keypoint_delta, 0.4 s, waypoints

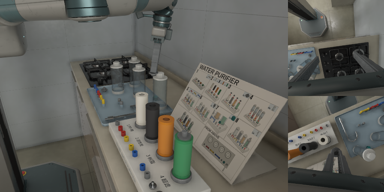R 37 263 863, -14 99 3, 16 -1 99, 14. L -472 80 1529, 0 100 0, -38 0 93, 128. Base. Camera 532, 0 40 91, 100 1 0

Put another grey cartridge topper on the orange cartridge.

R521494335501500514497500486 L500500500500500500500500500 B500500500
